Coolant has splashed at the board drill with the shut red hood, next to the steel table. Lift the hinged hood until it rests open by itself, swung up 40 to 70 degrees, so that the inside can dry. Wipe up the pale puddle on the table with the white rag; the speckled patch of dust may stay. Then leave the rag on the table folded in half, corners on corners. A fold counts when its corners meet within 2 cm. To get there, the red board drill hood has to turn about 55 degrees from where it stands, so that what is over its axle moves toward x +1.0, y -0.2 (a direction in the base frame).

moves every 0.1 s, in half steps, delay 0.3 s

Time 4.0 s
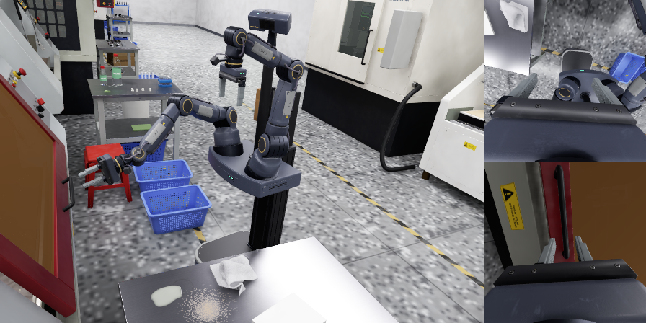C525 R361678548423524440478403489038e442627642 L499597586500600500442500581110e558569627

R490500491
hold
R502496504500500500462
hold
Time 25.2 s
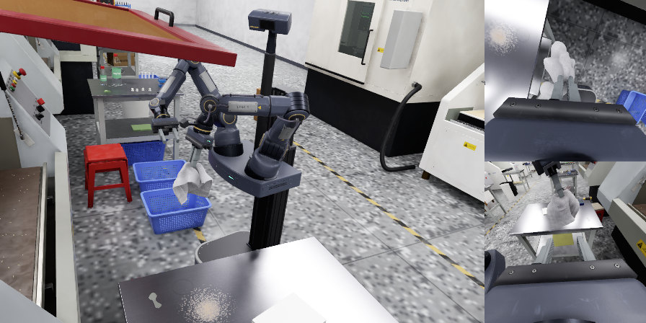C525 R440650601541534415410500457046e444584708 L468647549479596484441500581008e559590567

L501498502
L501498502500502500500
hold
hold
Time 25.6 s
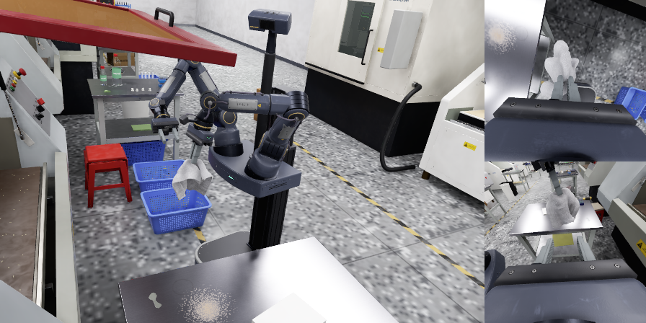C525 R440650600541534415410500457046e444584708 L468647549479597485441500581008e558590567

hold
hold
hold
hold
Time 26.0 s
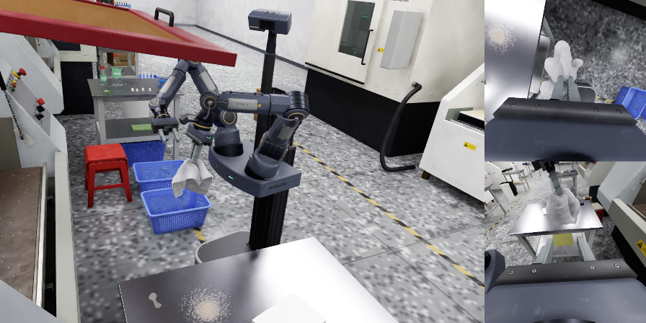C525 R440650600541534415410500457046e444584708 L468647549479597485441500581008e558590567

hold
hold
hold
hold
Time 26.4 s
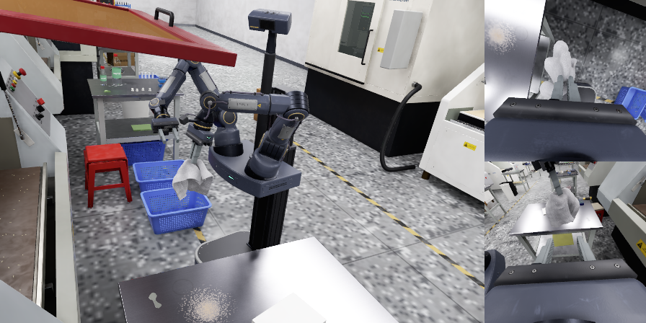C525 R440650600541534415410500457046e444584708 L468647549479597485441500581008e558590567

hold
hold
hold
hold
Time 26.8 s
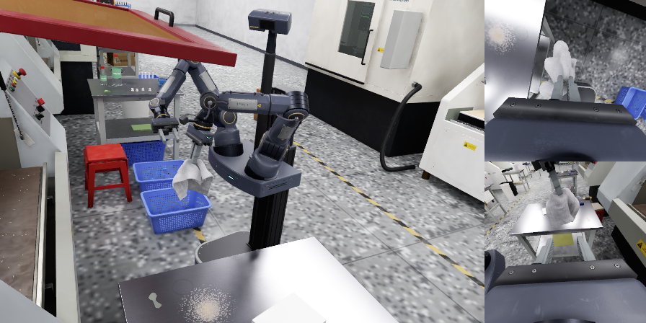C525 R440650600541534415410500457046e444584708 L468647549479597485441500581008e558590567

hold
hold
hold
hold
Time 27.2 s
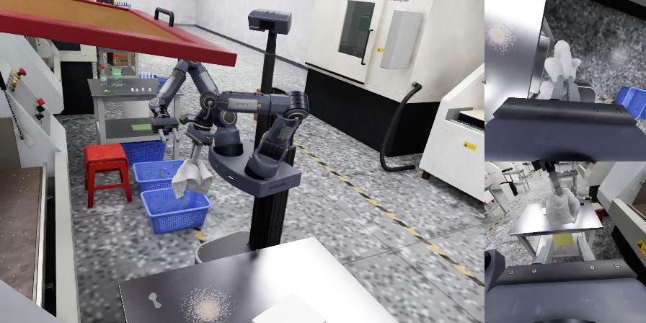C525 R440650600541534415410500457046e444584708 L468647549479597485441500581008e558590567

hold
hold
hold
hold
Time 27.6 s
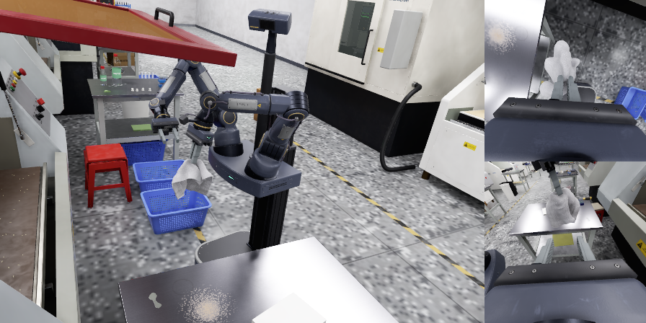C525 R440650600541534415410500457046e444584708 L468647549479597485441500581008e558590567

hold
hold
hold
hold
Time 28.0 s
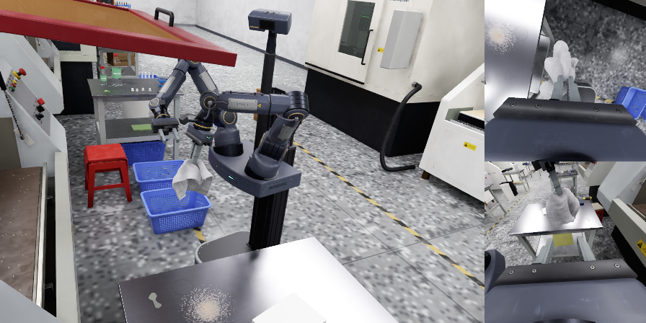C525 R440650600541534415410500457046e444584708 L468647549479597485441500581008e558590567

hold
hold
hold
hold
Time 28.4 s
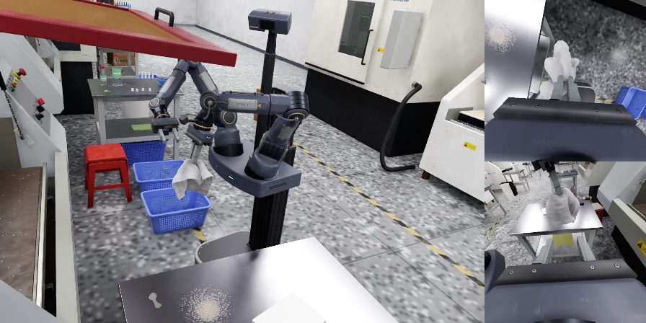C525 R440650600541534415410500457046e444584708 L468647549479597485441500581008e558590567

hold
hold
hold
hold
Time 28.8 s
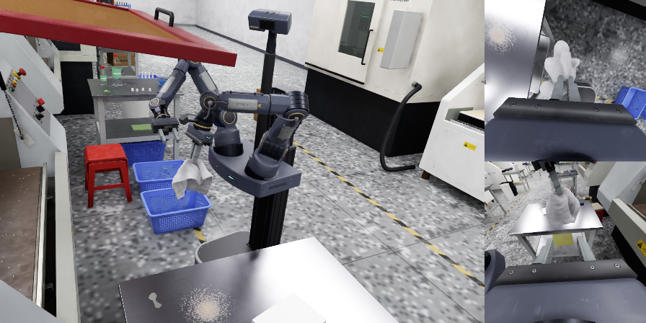C525 R440650600541534415410500457046e444584708 L468647549479597485441500581008e558590567

hold
hold
hold
hold
